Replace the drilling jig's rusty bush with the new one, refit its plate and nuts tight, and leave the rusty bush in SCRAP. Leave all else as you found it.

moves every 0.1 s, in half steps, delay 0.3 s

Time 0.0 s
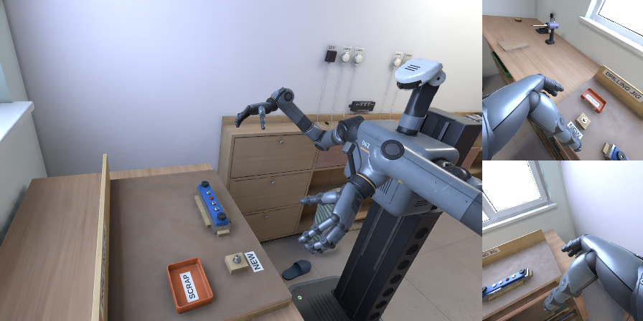C527 R522597526478563425404500529096t517487622i529606624m506607625r482607621e623623572 L552597375428565525511475596096t517513622i529394624m506393625r482393621e654576331

hold
R500494500 L500494500
R500482500e500482500 L500482500e500482500
R500466500e500466500 L500466500e500464500
R500452500e497456501 L500452500e500456500
R502448501e496454503 L502448501e498458499
R500454500e499456502 L500454500e500458500
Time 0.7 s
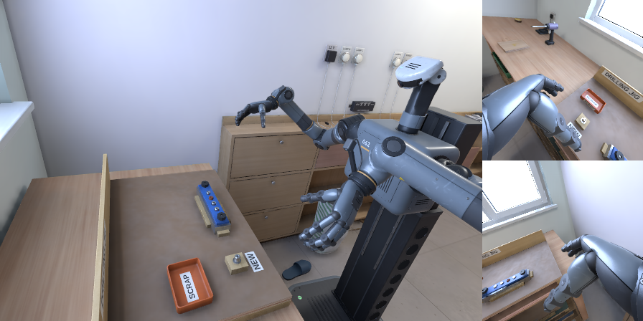C527 R521594526478563425404500529096t517487622i529606624m506607625r482607621e623621572 L551594375428565525511475596096t517513622i529394624m506393625r482393621e654575331

R501460498e500460500 L500460500e500460500
R501462498e501462498 L500462500e500460500
R500466500e504464497 L500468500e503460499
R500480500e506474496 L500480500e503470499
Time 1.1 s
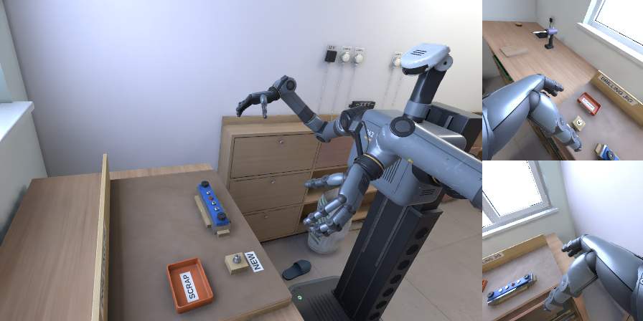C527 R522583526478563425404500529096t517487622i529606624m506607625r482607621e623611572 L552584376429565525511475596096t517513622i529394624m506393625r482393621e654565331

hold
hold
hold
hold
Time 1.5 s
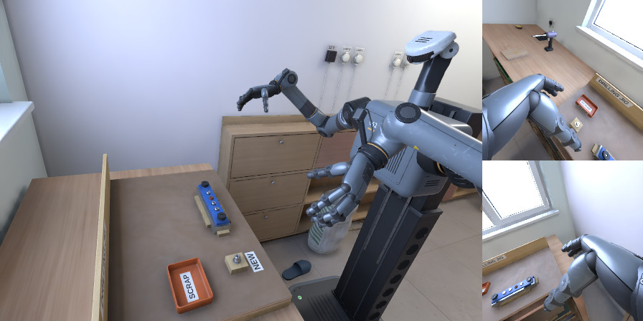C527 R522578526478563425404500529096t517487622i529606624m506607625r482607621e623604572 L552578375428565525511475596096t517513622i529394624m506393625r482393621e654557331

hold
B504500498
B517500491
B533499481
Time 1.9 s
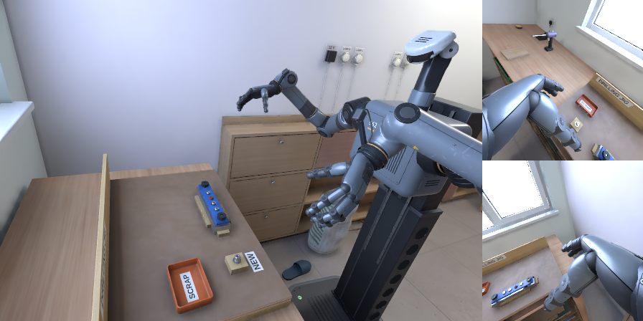C527 R522578526478563425404500529096t517487622i529606623m506607625r482607621e623604571 L551578376428565525511475596096t517513622i529394624m506393625r482393621e654557331

B543499474
R483508499 B544499474
B537499480
L508496502 B521500488
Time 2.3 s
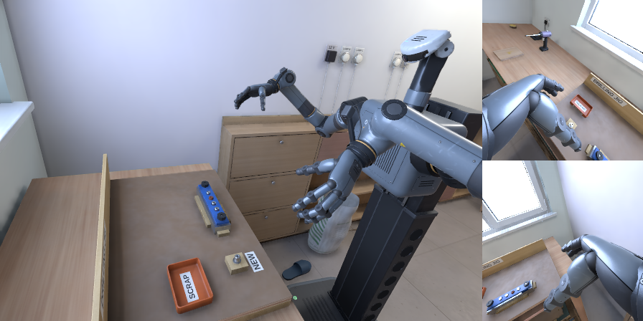C527 R517577528474563426406500533096t517487622i529606624m506607625r482607621e619604570 L541577377429565528515475596096t517513622i529394624m506393625r482393621e643557329

hold
hold
hold
hold
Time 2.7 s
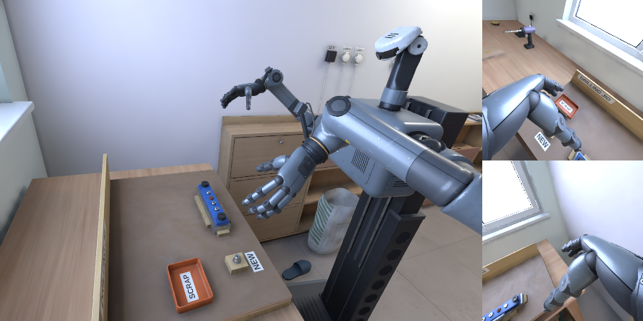C527 R504579532471563428407501538096t517487622i529606623m506607625r482607621e612604568 L520579379432566532519474595096t517513622i529394623m506393625r482393621e620557326

hold
hold
hold
hold
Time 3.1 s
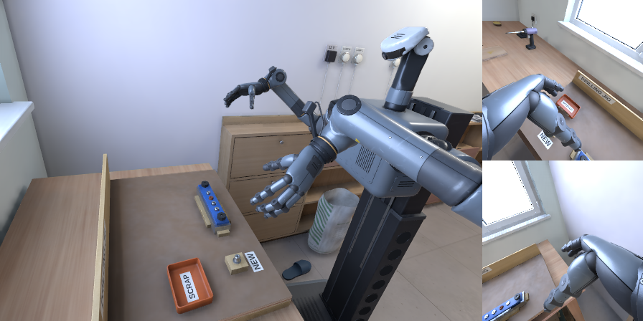C527 R506578532471563428407500537096t517487622i529606623m506607625r482607621e612604568 L523578379431565531519475595096t517513622i529394623m506393625r482393621e621557326

hold
hold
hold
Lr501508501
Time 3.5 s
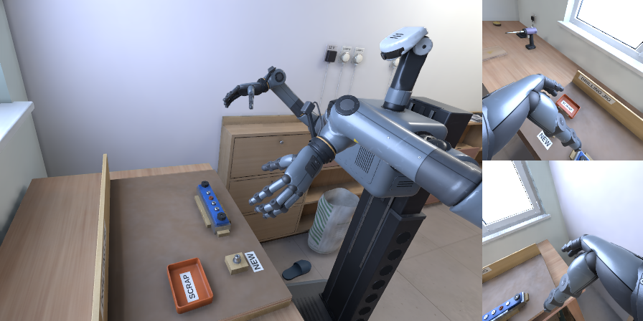C527 R507577532471563428407500537096t517487622i529606623m506607625r482607621e611604568 L523578379431565531519475595096t517513622i529394624m506393625r482393621e621557326

Lr503537497
Lr505562472
Lr504556453
Lr502529451
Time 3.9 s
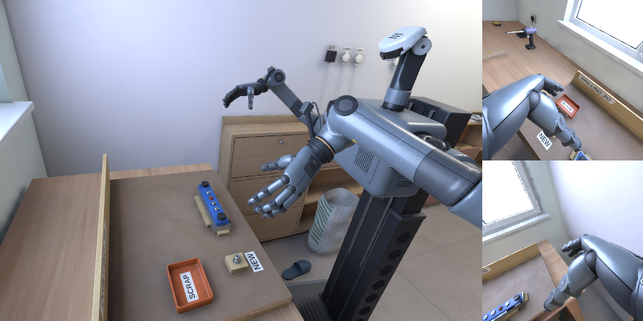C527 R506578532471563428407500537096t517487622i529606623m506607625r482607621e611604568 L522578379431565532519475595096t517513622i529394624m506393625r482398622e621557326

Lr500507471
Lr500500490
Lr500500496
hold
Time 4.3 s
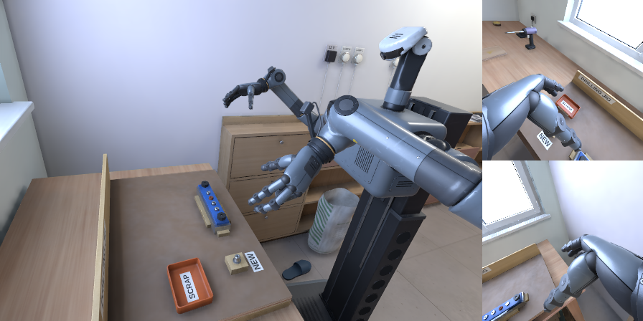C527 R506578532471563428407500537096t517487622i529606623m506607625r482607621e612604568 L522578379431565532519475595096t517513622i529394623m506393625r487460574e621557326

Rr501492501
Rr503463497
Rr505438472
Rr504445451
Rr502471454
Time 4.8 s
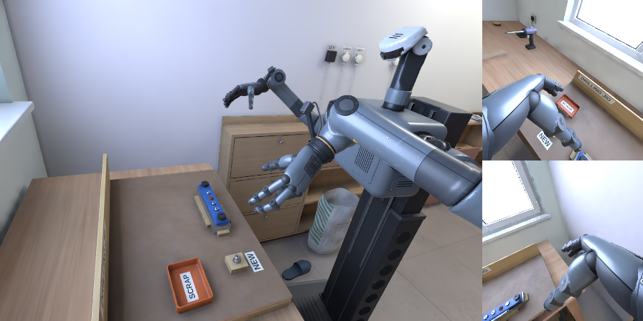C527 R506578532471563428407500537096t517487622i529606623m506607625r482605621e612604568 L523578379431565532519475595096t517513622i529394623m506393625r487460567e621557326

Rr500493474
hold
Rr500500494
Le502492501
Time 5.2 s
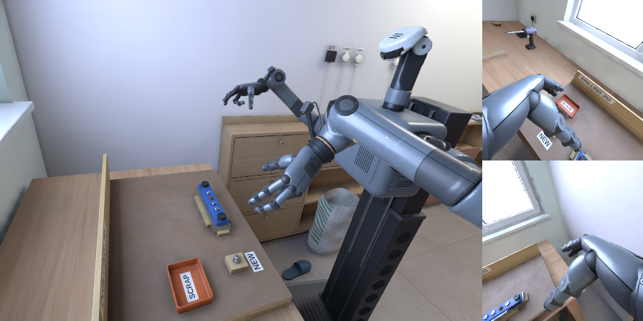C527 R506578532471563428407500537096t517487622i529606623m506607625r487541578e612604568 L523578379431565532519475595096t517513622i529394623m506393625r487460567e621557326

Le508472502
Le509462504
Le508462506
Le511462505
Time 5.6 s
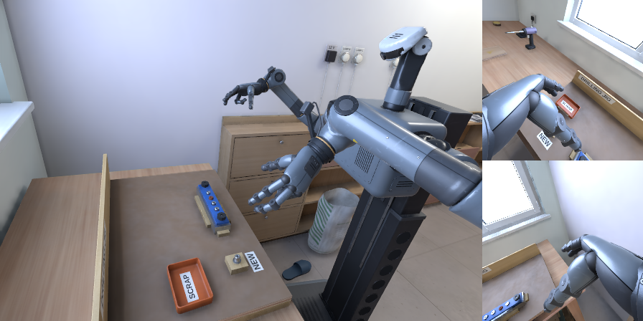C527 R506578532471563428407500537096t517487622i529606623m506607625r487540568e612604568 L523578379431565532519475595096t517513622i529394624m506393625r487460567e621556326

L500500500e508466506
R499496493496500500500t500504501i500496501m500496500 L499502506504502500500t500496501i500504501m500504500e505480504
R497486479485498499500t500510502i499491501m500490500 L500508524513504500500t500490502i499509501m500510500e496494503
R496472458471496500500t500511502i499489501m500488500 L500514547527508500500t500489502i499511501m500512500
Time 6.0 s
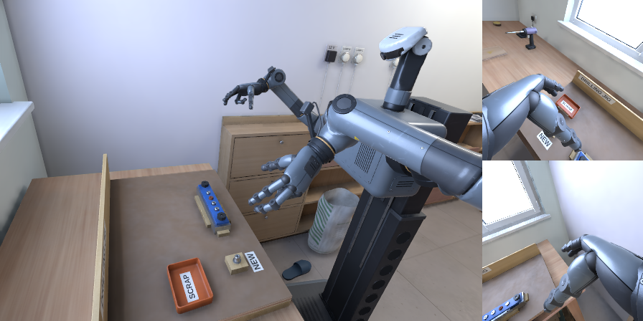C527 R506578532471563428407500537096t517487622i529606623m506607625r487540567e612604568 L522578379431565531519475595096t517513622i529394623m506393625r487460567e623548327

R494456439458492500500t500511501i499488500m500488500 L499518571542512500500t500488501i499512500m500512500
R493444426445490498500t500511500i499488500m500488500 L502516588552512498500t500489500i499512500m500512500
R498438426439490493500t500509500i499489500m500488500 L506510594557512496500t500491500i499511500m500512500
R501434429435488487500t500510500i499488500m500488500 L511502594563510494500t500490500i499512500m500512500
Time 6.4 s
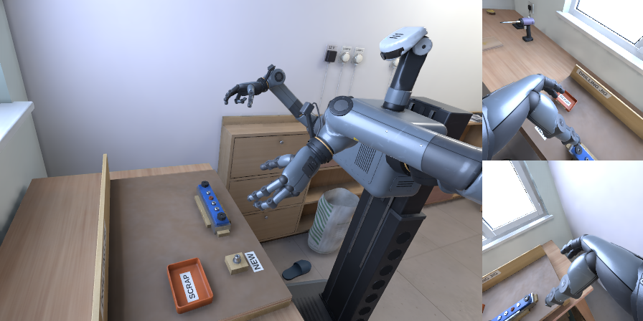C527 R506574527472554421407505536086t517495624i528597625m506598625r487540567e609605567 L522580385432561540522465591086t517505624i528403625m506402625r487460567e623546327

R503430433429486482500t500511500i499490500m500488500 L514494595569508491500t500489500i499510500m500511500
R503426439425484475500t500510500i500495500m500495500 L517484595572506488500t500490500i500505500m500505500
R501426447420482468500t500502500i500499500m500499500 L519474591576504485500t500498500i500501500m500501500
R497428456419482461500t500507499i499494499m500495499r500500499 L519464586580500481500t500493499i500506499m500506499r500500499
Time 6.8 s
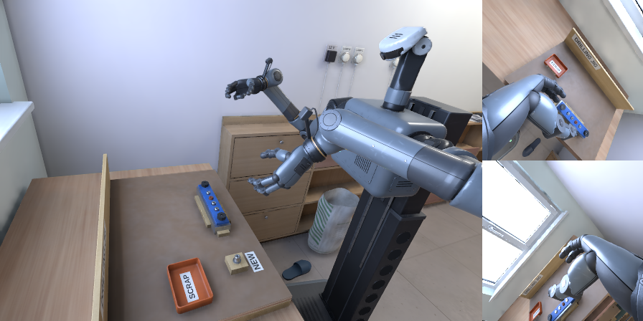C527 R505559510481515403405523522060t517507624i527583625m506584625r487540567e600610563 L524581406438540568527430566060t517493624i527417625m506416625r487460567e620551327

R491436467420480453500t500499500i500499500m500499500r500500501 L516454578583498475500t500501500i500501500m500501500r500500501
R488444474422478449500t500504500i500497500m500497500r500500501 L512448568584496472500t500496500i500503500m500503500r500500501
R480454482426478447500t499500500i500501500m500501500 L506442552585492470500t499500500i500499500m500499500
R473466487430478442500t500501500 L500442538584490467500t500499500
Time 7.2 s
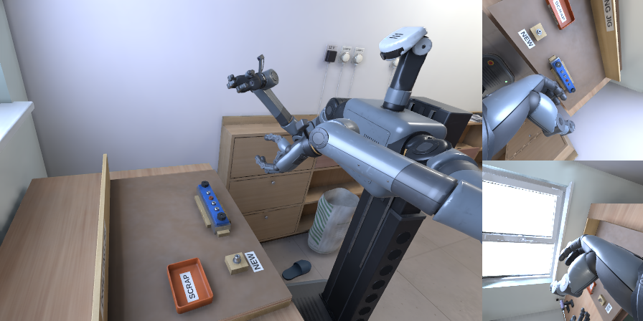C527 R505541498489461409413549489046t517515624i526577625m506578625r487540566e590614557 L528575426442503581518403517045t517484624i526423625m506422625r487460566e616559326

R465478490432476439500i500501500r500500499e477504483 L492444525582490464500i500499500r500500499
R460490490434476438500 L487446514581490461500
R454504489436478434500 L479454501578488457500
R452516488440478431500 L471462491577486455500
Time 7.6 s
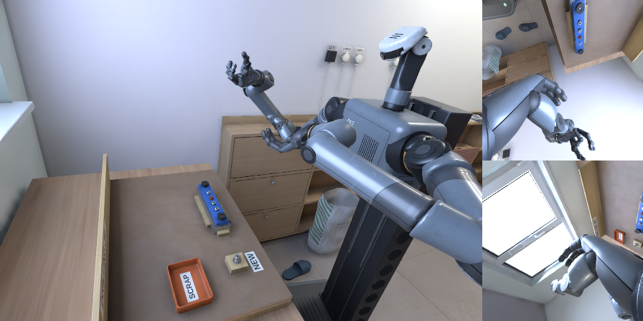C527 R500529494477423440443560445041t517518624i526575624m506576624r487540567e583616553 L529562438434469568496410456041t517482624i526425624m506424624r487460567e612570327

R451528486441478429500 L467470482577484455500
R451540481444480427500 L463482476575482454500
R451552477447482426500 L459496469572482450500
R453564473448482424500 L456508463571482450500
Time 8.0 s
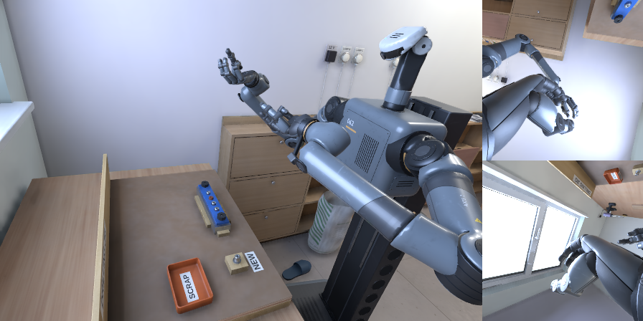C527 R489529493444422474482543411042t517518624i526576625m506576624r487540566e580615552 L524551437417461539480455413042t517482624i526424625m506424624r487460566e609579330

R459572469450484423500 L455522461569480449500
R466580464452486424500 L455538459569478449500
R475584464456490426500 L459552460567474448500
R481586465462494426500 L461566461563474446500
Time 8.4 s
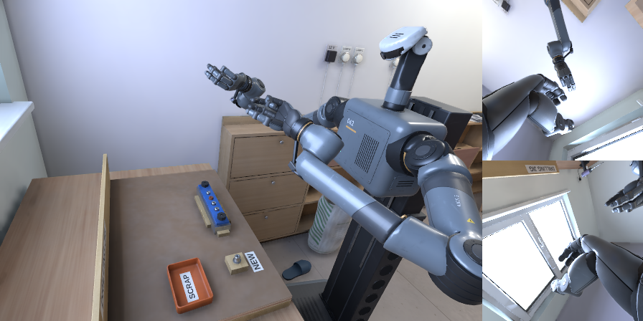C527 R479540490414451489507509401042t517518624i526576625m506576624r487540566e579604561 L515550431403478513485508402042t517482624i526424625m506424624r487460566e607581331

R490588466465496430500 L468576465559474446500
R496590467467498431500 L478584467554472448500
R504590469470500433500 L487586472548470450500e492532516
R512590470473504432500 L493588477543470452500e492530516
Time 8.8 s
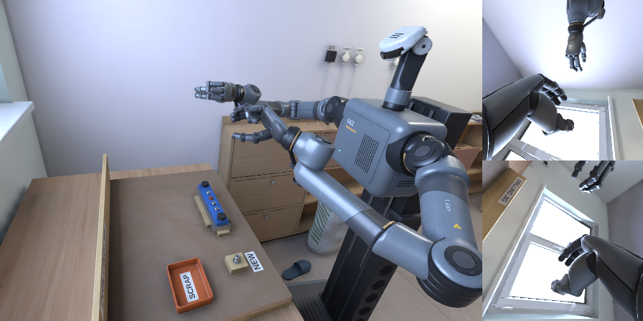C527 R471562481401509490506465407042t517518624i526576625m506576624r487540566e577584570 L504563420403523493520561423042t517482624i526424625m506424624r487460566e605587333

R518590471476506433500 L501590483539472455500e496532518
R523590475478508434500 L510592485535472455500
R531592477481512433500 L517592488531470455500
R536588480485512435500 L524586492527472457500
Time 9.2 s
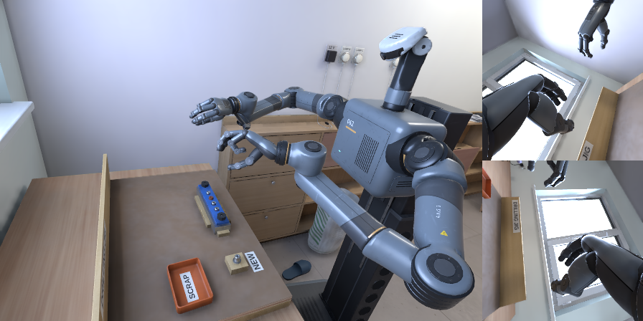C527 R472584474418554483481446418042t517518624i526576625m506576624r487540566e572570571 L501584414422561490559569458042t517482624i526424625m506424624r487460566e604595337

R538580485488512441500 L527578495523474462500
R536566490492512452500 L526566497517478468500e499520515
R528544493494510466500 L521544499510484478500
R515524496497506479500 L512524499504490487500
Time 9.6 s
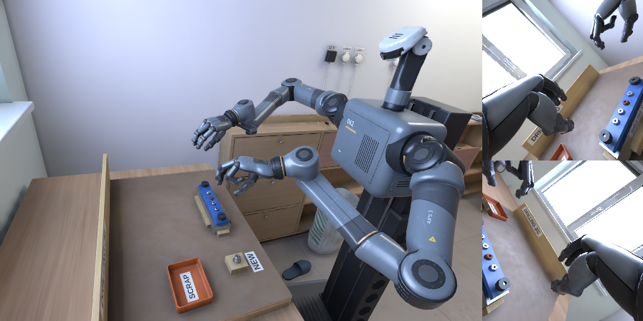C527 R479605469451585478449452429042t517518624i526576625m506576624r487540566e567562568 L505605411448586495585551489042t517482624i526424625m506424624r487460566e604602341

R508510497 L504510500
L500502500501500498500
hold
L501498498
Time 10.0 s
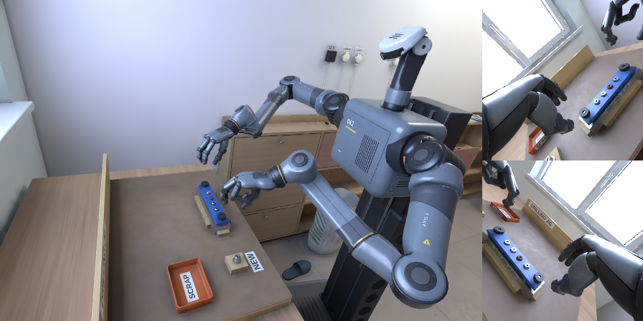C527 R486616468475594476432465436042t517518624i526576625m506576624r487540566e565560567 L510616411465594498594535505042t517482624i526424625m506424624r487460566e604606344

hold
hold
hold
hold
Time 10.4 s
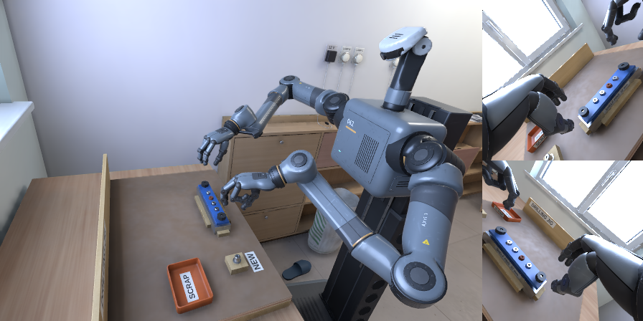C527 R486616467475594477432466436042t517518624i526576625m506576624r487540566e565560567 L510616411466594498594534505042t517482624i526424625m506424624r487460566e604606344

hold
Re503518504
Re506536505 Le500496500
Re507544503
Re506548501
Re507552499 L501498498
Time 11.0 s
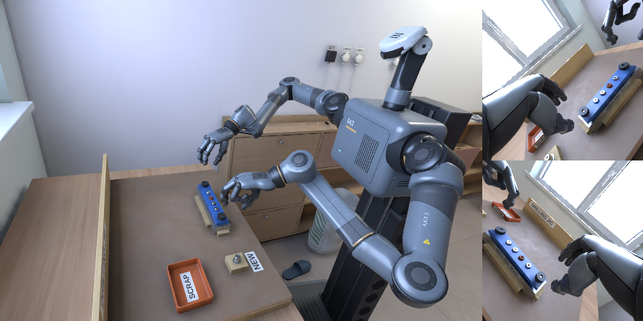C527 R486616467475594477432466435042t517518624i526576625m506576624r487540566e565561567 L510616411466594498594534505042t517482624i526424625m506424624r487460566e605606344

Re510556498
Re512564494
R499500502e513568491
Re513570486
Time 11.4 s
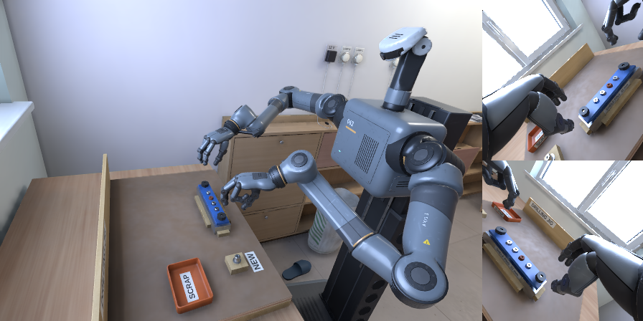C527 R486616467475594477432466435042t517518624i526576625m506576624r487540566e567572567 L511616410466594498594534505042t517482624i526424625m506424624r487460566e604606344

Re510550489
R500500500
hold
hold
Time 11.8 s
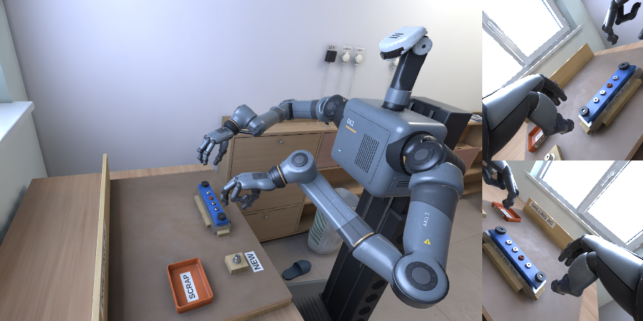C527 R486616467475594476432466435042t517518624i526576625m506576624r487540566e570586566 L511616410466594498594534505042t517482624i526424625m506424624r487460566e605606344

R499502497501508498500t500499500i500501500 L496502503496518498500t500501500i500499500
R498506495501516494500 L494506504493538497500
R497510488503526490500 L490510502491560496500
R496514485503532488500 L488512503487576494500
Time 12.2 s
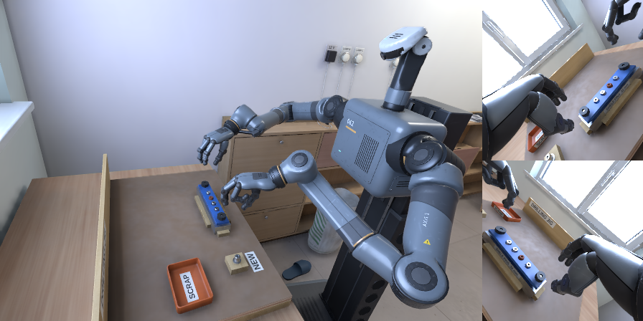C527 R486616468475594477431466436042t517518624i526576625m506576624r487540566e570588565 L511616411466594499594534503042t517482624i526424625m506424624r487460566e605606344

R496514485503532490500 L485512504487580494500
R495514487503532490500 L484510506489578495500
R496514489503530488500 L485508504489576495500
R496512489503528490500 L486508502489572495500
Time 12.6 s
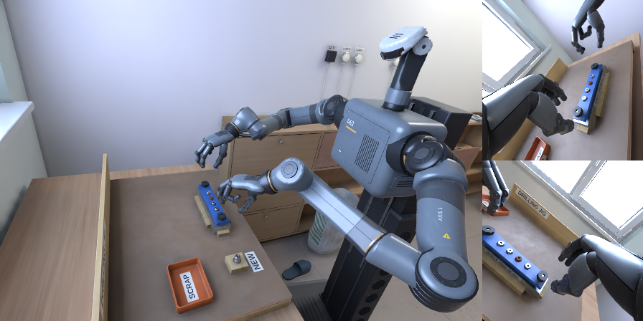C527 R486619465478596483417473451043t517517624i526576625m506576624r487540566e567595560 L508619412471596505585528456043t517483624i526423625m506424624r487460566e607595336

R494512488503530490500 L485508504489572495500
R495514487503532488500 L486510507487578494500
R494516488503534488500 L485512508487584494500
R496516489503534488500 L487512509488586492500
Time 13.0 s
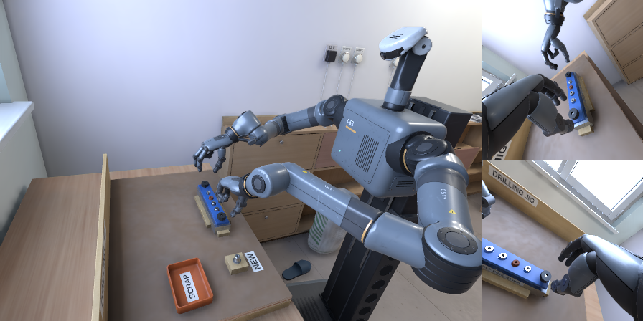C527 R485622463483598490406480471043t517517624i526577625m506576624r487540566e562601552 L505621413479597510549519415043t517483624i526423625m506424624r487460566e599578333

R495518491504534487500 L489514508487586494500
R496518494504534487500 L492516507486584493500
R498518495503532488500 L495518506486582493500
R499516497503528490500 L496516505487574496500
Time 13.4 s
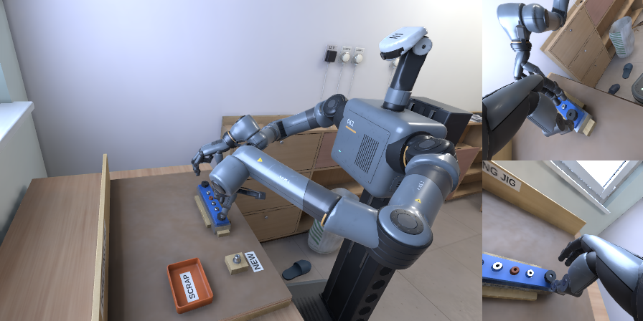C527 R484625461490599496401490496043t517517624i526577625m506576624r487540566e557605542 L502624414491599510490509401043t517483624i526423625m506424624r487460566e582578344

R498514499502524492500 L499514502488560497500
R498508499501518494500 L500510500490544497500
R501510498502510496500 L501512498492526498500
R501516498 L501518498
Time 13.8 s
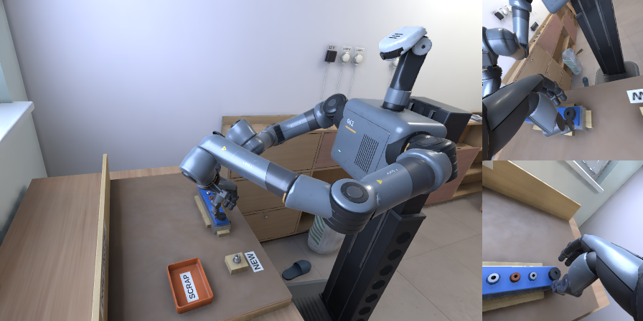C527 R484629460498600499402498519043t517517624i526577625m506576624r487540566e553607532 L501627415499600504437502423043t517483624i526423625m506424624r487460566e566577362

R501520498t500502500 L500520500t500499500
R500518500t500507499i500497500m500498500 L500518500t500493499i500503500m500502500
R502512501t500502500i500499500m500499500 L500514500t500498500i500501500m500501500
R502506501t500506500i499493500m500494500 Lt500493500i499507500m500506500
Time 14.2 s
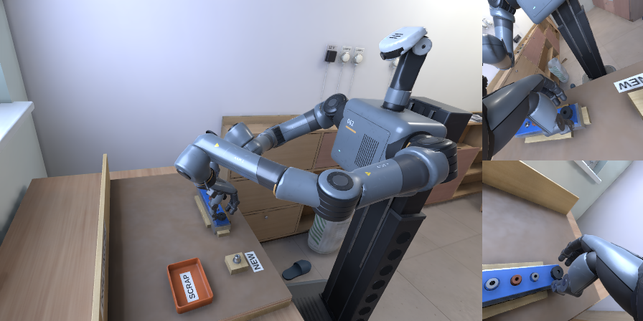C527 R483632460500600500403500526043t517517624i526577625m506576624r487540566e552608529 L502630415500600500425500434043t517483624i526423625m506424624r487460566e562576371

Rt500509500i499489500m500489500 Lt500490500i499511500m500511500
Rt500510500i499488500m500489500 Li499512500m500511500
Rt500505499i500498500m500498500 Lt500495499i500502500m500502500
Rt501512496i500495498m500497498r500500497 L502500501t501489496i500502498m500502498r500500498
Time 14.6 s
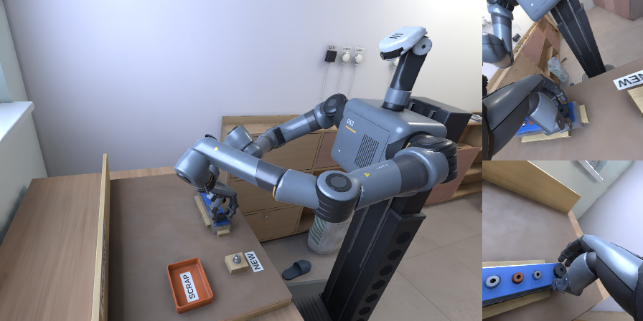C527 R484634460500600500403500526034t517522624i526572625m506573624r487540566e553609529 L501633415500600500425500434034t517478624i526428625m506427624r487460566e562577371

Rt502519494i499492497m500495497 Lt502481494i500505498m500506497r500500497
R499500502500498500500t502519494i499491497m500493497r500500497 L502500501500498500500i500507498m500507497
R499498502500488500500t502518495i499489497m500493498r500500497 L502498501500488500500t502482495i499508498m500509497r500500497
R499498502500466500500r500500497e504486533 L502498501500466500500i499509498m500510497r500500497e516500466
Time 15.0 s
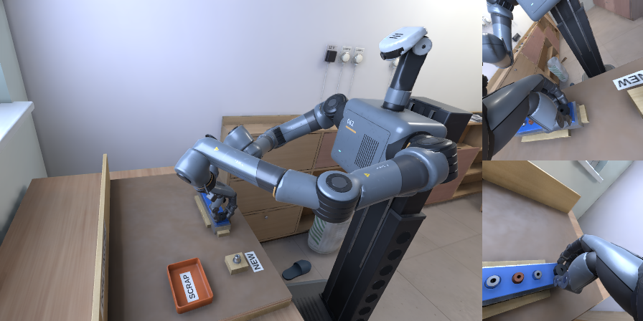C527 R484634459500600500403500526023t517528623i525567625m506566624r487540566e553609529 L501633415500600500425500434023t517473623i525434624m506433624r487460566e562577371

R500498500500448500500r500500497 L502498501500448500500
R502498501499442502500t502519494m500495498r500500497 L500498500500442500500r500500497
R502498501499452502500 L500498500500454500500
R500498500500476500500t502516495i499490497m500495498r500501498 L500498500502476501500t502485496i499507498m500509497r500499497
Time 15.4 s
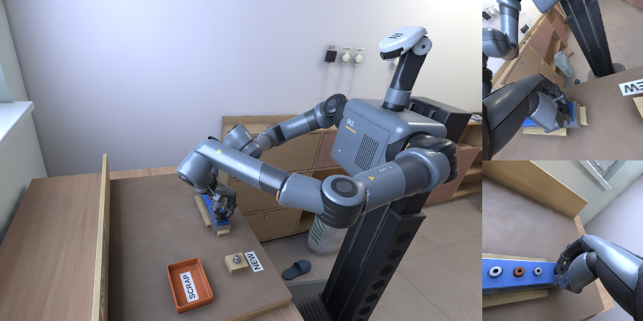C527 R483635460500600500400500508019t517529623i525567624m506564623r487540561e553608533 L502633415500600500438500421020t516470623i525435624m506433624r487460562e564578368

Rt502517495i499489497m500494498r500501498 Lt502487496i500506498m500508497
Rt501512497i499491498m500496499 Lt501488497m500507498r500499498
Ri499492498r500501499 Li500505499r500499499
Rt501512497 Li500506498r500499499
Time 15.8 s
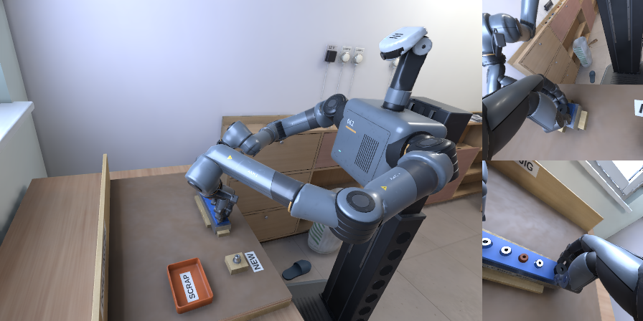C527 R484635460500600501402500481019t517530623i525567624m506564623r487541558e555605540 L502633415500600500461501408020t517470623i525435624m506433624r487459559e569580359

R501498498500496500500t501511497m500497499r500501499 L498500499500496500500t502485496i499507498m500508497r500499499
R500498500500468500500t501510497i499493498r500501499 L499500502497468501500t501490497i500505498m500507497r500499499e517494473
R500498500500436500500t501509498m500498499 L498498504497436501500t501489497
R500498500500412500500 L499498502500414500500t500488497i500506499
R500498500500400500500t501511497m500497498 L499500502500400500500m500506498
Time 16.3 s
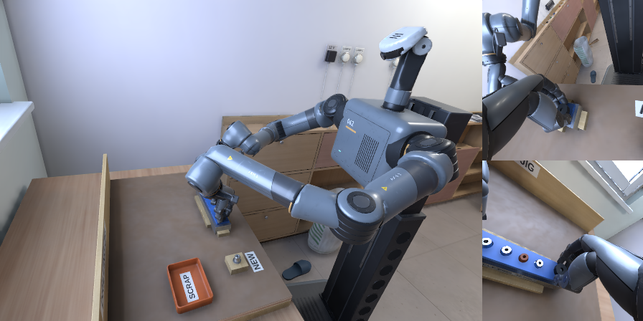C527 R484635460500600501403500477020t517529623i525567625m506565624r487542557e555605540 L502633415500600500465500406020t517470623i525435624m506433624r486458557e569580359

R500498500498402499500i499492498m500496498 L499500502499400502500
R498498499497406501500t502511497 L499500502502406501500
R498498499497410501500m500496499 L499498502502410501500e533512478
R501498498500408500500 L499498502500410500500
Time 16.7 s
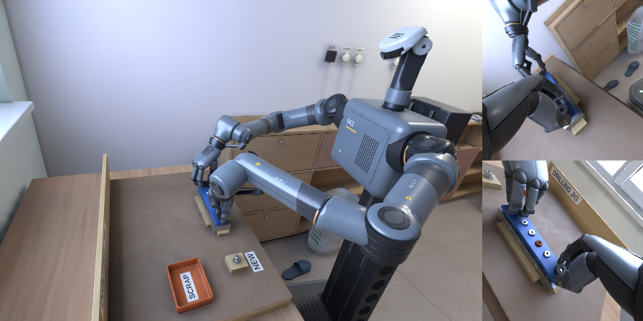C527 R483635460500600501431501428020t516529623i525567624m506565624r486543556e555597547 L502633416501600499522499402020t517471623i525435624m506434624r486457556e580579346

R501498498500408500500 L499500502500408500500t501489497i500504499
R501498498500400500500 L499500502499400502500
R501498498500390500500 L497498501499390502500
R502500496502386501500 L497498501500386500500
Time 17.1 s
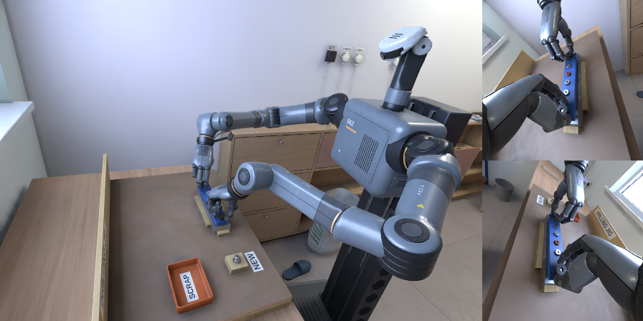C527 R483635460500600500502500400020t517529623i525567625m506565623r486543556e548591543 L502633416501600499584499446020t516471623i525435624m506433624r486457556e587581341

R502500496502384501500 L498498499500384500500e448540572
R502500496502394501500e467456389 L498498499497394501500
R504500497502406501500e477446409 L498498499496406498500
R504500497502436501500 L501498498496436498500
